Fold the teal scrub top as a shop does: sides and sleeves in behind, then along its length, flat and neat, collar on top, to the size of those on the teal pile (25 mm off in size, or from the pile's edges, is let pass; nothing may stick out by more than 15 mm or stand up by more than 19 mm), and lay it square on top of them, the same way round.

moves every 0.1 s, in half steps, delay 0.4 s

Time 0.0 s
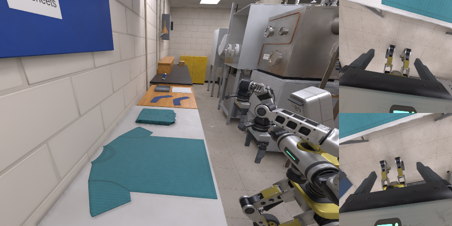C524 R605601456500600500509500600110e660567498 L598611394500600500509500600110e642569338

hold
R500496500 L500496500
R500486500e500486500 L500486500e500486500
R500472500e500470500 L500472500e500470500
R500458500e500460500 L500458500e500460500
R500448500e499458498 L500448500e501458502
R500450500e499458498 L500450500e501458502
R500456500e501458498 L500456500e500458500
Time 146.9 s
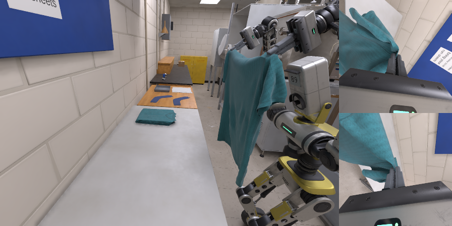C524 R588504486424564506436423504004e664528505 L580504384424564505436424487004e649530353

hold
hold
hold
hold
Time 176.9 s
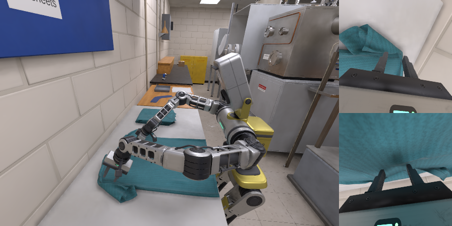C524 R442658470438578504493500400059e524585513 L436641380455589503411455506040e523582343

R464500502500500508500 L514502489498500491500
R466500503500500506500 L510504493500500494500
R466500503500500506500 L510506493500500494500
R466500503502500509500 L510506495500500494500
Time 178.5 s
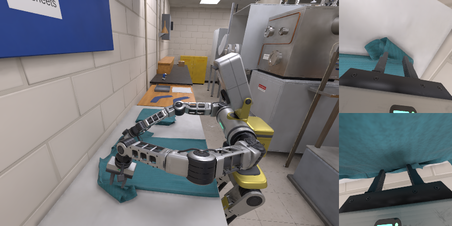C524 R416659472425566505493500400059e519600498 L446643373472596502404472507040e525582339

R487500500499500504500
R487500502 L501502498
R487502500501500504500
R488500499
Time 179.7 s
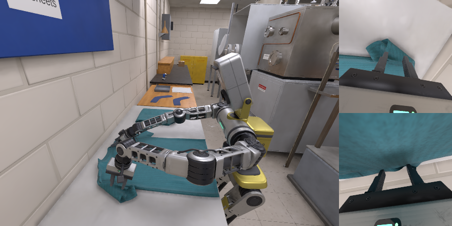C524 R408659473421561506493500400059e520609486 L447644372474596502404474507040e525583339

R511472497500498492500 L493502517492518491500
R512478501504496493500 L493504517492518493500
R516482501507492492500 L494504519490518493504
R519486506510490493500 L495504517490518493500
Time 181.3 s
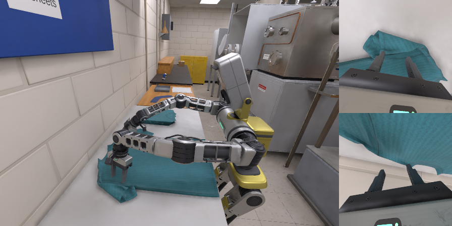C524 R422645477434575506527530409059e521589506 L443648386488598484413498549056e514586363

R525494514523484486500 L511534520490500505500
R525496516525484486500 L511530514490500507500
R524496517525484484500 L507524506492500506500
R523494515523482484500 L496516493494500505500
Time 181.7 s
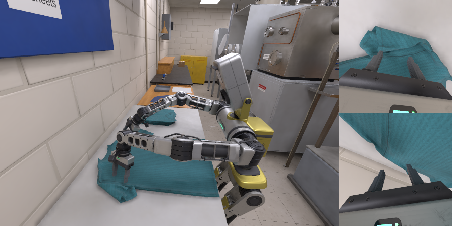C524 R428643479440579511540542419059e522585508 L444652390486596477415500552066e513587367

R523496515522482481500 L487512480495500503500
R524498517522482481500 L480506469495500503500
R522498517520480481500 L478504462494500505500
R522498517519480478500 L478502462493500504500
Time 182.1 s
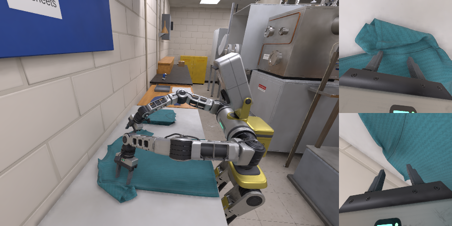C524 R433642482447583519555550433059e523581508 L445658392482594471414500552066e513588369

R522498517517478478500 L479502465493500504500
R520500516516478480500 L479500465492500506500
R518500518516478482500 L478498462490500505500
R516500515516478482500 L476498462490500505500
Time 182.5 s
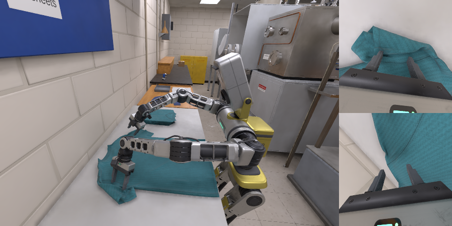C524 R438641486456586525570551450059e523579508 L441660385480592467414500552066e513590369

R517500513513478483500 L477500464490500505500
R515500513511476484500 L479500465490500505500
R513502512511476484500 L480500467492500506500
R512502510509478484500 L478500467492500506500
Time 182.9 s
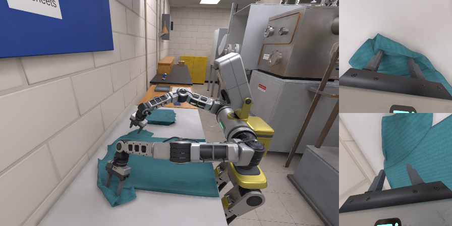C524 R442641490464589529584544469059e524579508 L437659377477589461414500552066e513592369

R512502510509478484500 L477500464492500506500
R510502509509478484500 L479500465490500505500
R510504509509478484500 L479498465490500505500
R508504507506478485500 L480500469492500506500
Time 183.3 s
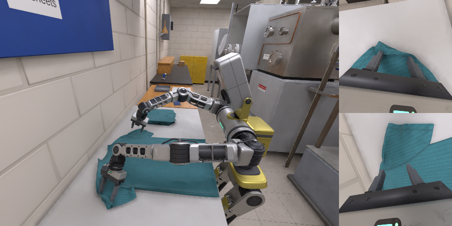C524 R445641492470590531593535488059e524578510 L432659370473585455414500552066e512594370

R508504507504480487500 L482500470494500505500
R508502509504482487500 L484500475495500503500
R508502509505482489500 L485500479495500503500
R507504506505480489500 L488500484
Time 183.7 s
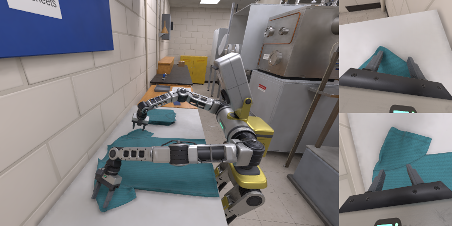C524 R447642494475592532597524506059e524579510 L427659362470581449414500552066e512598372

R507502506503480490500 L492498485498500501500
R505502506503482490500 L493494488
R504502507503484490500 L495490490
R505504506503484490500 L494482492
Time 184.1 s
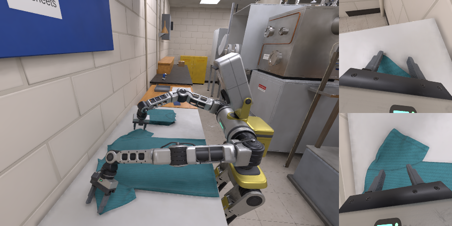C524 R449642496479593532597515521059e524579510 L424659357468578446414500551066e512602376

R507504506503484490500 L496476493
R507504506503484490500 L495470494
R505504506503484490500 L497470495500500500500
L499482498
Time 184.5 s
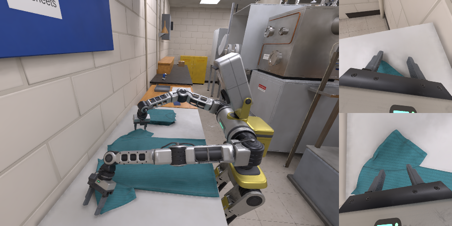C524 R450643497481593531594508533059e524580511 L423658355468578446414500552066e512606380

Le500502506
hold
hold
R499500502 L503496503500502500500e496470455
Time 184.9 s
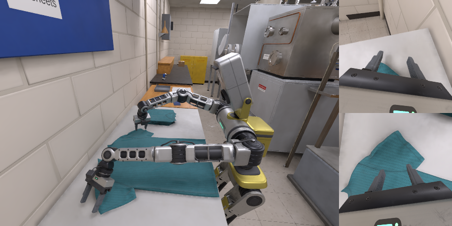C524 R451644498485594531589500545059e524581512 L422652353468578446414500552066e512603381

R499500502500498500500e498498499 L510494507502504499500e501448425
R499500502e504496501 L516488509504504499500
R501500504502498501500 L522492511506504495500
R498498506502496501497 L523486513506506495497
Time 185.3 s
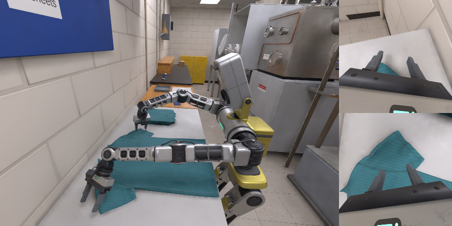C524 R451644498485594531589500545059e524581512 L422652354468578446414500552066e512604382

R499500504501496502500 L528486517507506496500
R499500504501498502500 L530486517507506496500
R500500506502498501500 L530484519508508494500
R500500506504496501500 L530484519508508494497
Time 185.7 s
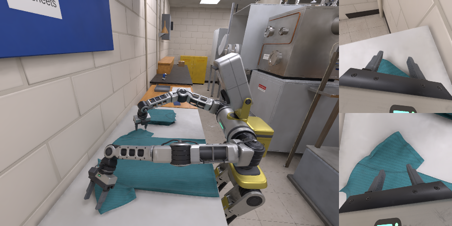C524 R451644499484594531589500546058e524580512 L426650356467580450416500555066e513594368

R500500506504496501500 L531484522508508494500
R499500504502496501497 L535482523508508494500
R498500506501496502500 L536482525508508494500
R498500506503496503496 L538482526508508494497
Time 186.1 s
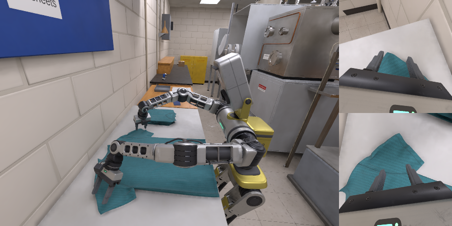C524 R451644500482593532588500548056e525580513 L432646360467583456419500559060e515586359

R498498506504494501500 L540484528509508492500
R498498506504494501500 L544486529509508490500
R498500508503494503500 L545488532509510490500
R498500508503494503500 L548490537509510490496
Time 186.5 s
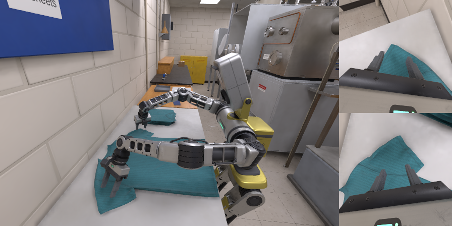C524 R451644501480592534586500551051e525579514 L440643365468587463423499564057e519581352

R498500508503494503500 L549492539509508490500
R498500508503494503500 L550496542510508488500
R498500508503494503500 L554496545508510488500e508486494
R498500508505494504500 L557498548508510486497e507486496
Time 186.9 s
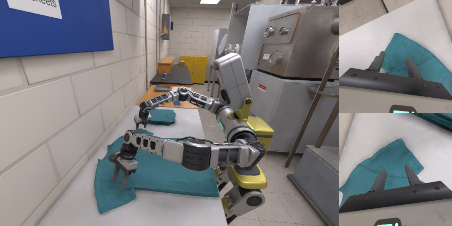C524 R451644503477591535584500555051e526579515 L449639371471591470428500569053e522577347

R497500510505492504500 L558498552510508486500
R496500507505492504500 L559498555510508486500
R494500507505492504500 L560498557510510486500
R494500507505490506500 L561498562511510484496
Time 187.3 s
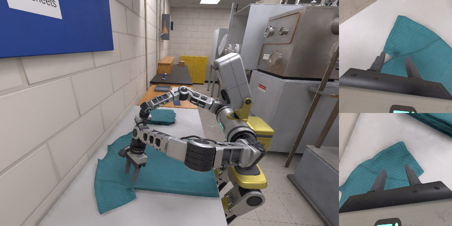C524 R450644504473589536581500559051e527578517 L460638381477595478433501574050e524575344

R493502508507490506500 L562498566511510484500
R493502508507490506500 L565498569511512484500
R494502507507488506500 L565498569511512484500
R493502508507488506500 L565498569511510484497e491494522
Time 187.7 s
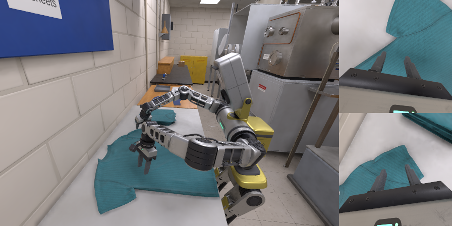C524 R449644506469587538577500563051e527577518 L473638393485598487438502579046e525573344

R492504506507490506500e504508514 L567498572511510484500e490492528
R491504508506490508500e504508514 L566498573510510486500
R491504508504490507500e504506514 L566498573510510486500
R492504506505490506500e506508514 L566498573510510486500
